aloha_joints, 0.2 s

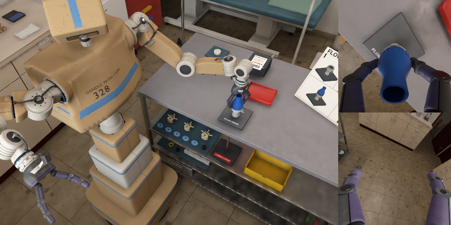R joints 57 126 -39 144 -38 -6 -163, 356 -463 1251, 87 -2 -50, 17 -92 34, 126, tips 0 -74 146, 0 74 147. L joints 44 12 20 57 -25 -103 -120, 492 424 905, 0 -1 -100, 53 85 0, 53, tips 0 35 146, 0 -34 146. Torso joints 583. Base. Camera 837 -569 2042, -41 51 -76, 82 57 -6
[0.772, 0.205, 0.357, 1.002, -0.438, -1.803, -2.100, 0.42, 0.000, 0.035, 0.146, 0.000, -0.034, 0.146, 1.003, 2.204, -0.673, 2.514, -0.656, -0.112, -2.850, 1.00, 0.000, -0.074, 0.146, 0.000, 0.074, 0.147, 0.583, 0.000, 0.000, 0.000]

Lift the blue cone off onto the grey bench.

[0.752, 0.200, 0.296, 1.042, -0.234, -1.810, -1.783, 0.30, 0.000, 0.010, 0.139, 0.000, 0.000, 0.134, 1.004, 2.204, -0.675, 2.514, -0.656, -0.113, -2.851, 1.00, 0.000, -0.074, 0.146, 0.000, 0.074, 0.147, 0.584, 0.000, 0.000, 0.000]
